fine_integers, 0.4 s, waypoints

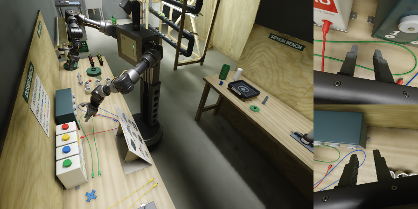R 544 -260 358, 49 0 -87, 0 -100 0, 29. L 638 125 127, 54 -17 -83, -31 -95 0, 29. Base. Camera 862 1099 1071, -53 -53 -66, -74 67 6
54450,-26030,35769,-30400,73,-7885,2864,63793,12500,12701,28821,-4510,8901,2941,0,0,0

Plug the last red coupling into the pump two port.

54450,-26021,35760,-30398,70,-7886,2864,50282,4462,9106,28650,-5967,7974,2941,1,0,2
